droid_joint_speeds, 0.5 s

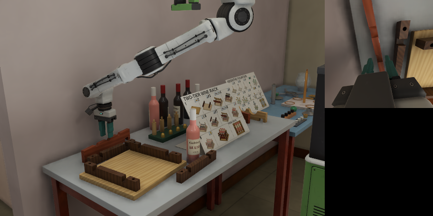R joints -59 67 103 48 -80 -66 85, 832 273 80, 0 0 -100, -98 -19 0, 36. Torso joints 601. Base. Camera -359 1171 619, 65 -71 -27, -74 -67 -3

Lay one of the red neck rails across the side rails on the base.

[0.05, -0.08, -0.01, -0.13, 0.03, 0.07, 0.05, 0.62, 0.000, 0.000, 0.000, 0.000]
